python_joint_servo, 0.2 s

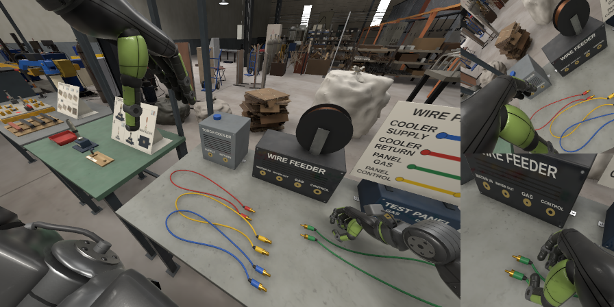R joints 41 48 -46 110 62 -64 49, 474 -134 98, -18 45 -87, 98 15 -13, 12, tips 17 28 107, 18 66 107, 6 43 75, -10 40 66, -21 39 60. L joints 17 126 44 118 128 -89 48, 263 248 506, 0 0 -100, -100 0 0, 96, tips 15 12 123, 21 -106 124, 4 -106 125, -13 -107 122, -28 -104 102. Torso joints 436. Base. Camera 98 41 599, 70 37 -61, 47 -88 0
right.servo_j([0.722, 0.843, -0.798, 1.925, 1.077, -1.121, 0.861])
right.gripper.move(0.012)
right.move_thumb(0.017, 0.028, 0.107)
right.move_index(0.018, 0.066, 0.107)
right.move_middle(0.006, 0.043, 0.075)
right.move_ring(-0.010, 0.040, 0.066)
right.move_little(-0.021, 0.039, 0.060)
left.servo_j([0.298, 2.197, 0.766, 2.056, 2.238, -1.562, 0.832])
left.gripper.move(0.096)
left.move_thumb(0.015, 0.012, 0.123)
left.move_index(0.021, -0.106, 0.124)
left.move_middle(0.004, -0.106, 0.125)
left.move_ring(-0.013, -0.107, 0.122)
left.move_little(-0.028, -0.104, 0.102)
torso.move(0.436)
base.move(0.000, 0.000, 0.000)

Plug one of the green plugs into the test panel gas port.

right.servo_j([0.708, 0.784, -0.822, 1.792, 1.055, -1.054, 0.778])
right.move_index(0.017, 0.066, 0.108)
right.move_little(-0.021, 0.038, 0.060)
